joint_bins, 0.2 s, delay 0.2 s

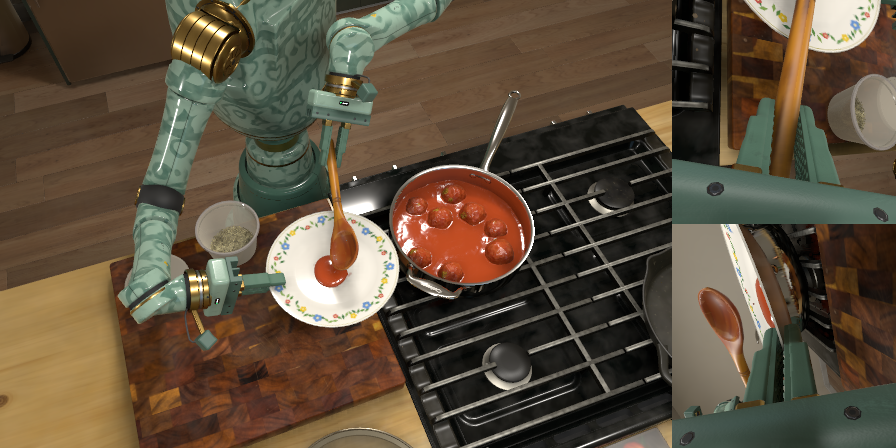R joints -7 34 61 96 148 -123 -110, 326 -514 153, 70 64 -31, -23 -21 -95, 3. L joints 91 -10 -88 101 78 -67 -93, 305 -265 193, 14 -69 -71, -80 -50 33, 16. Torso joints 379. Camera 628 -873 1032, -25 48 -84, 90 44 -1

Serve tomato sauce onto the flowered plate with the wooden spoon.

122 120 146 122 121 128 122 0 114 128 128 120 123 142 127 0 128
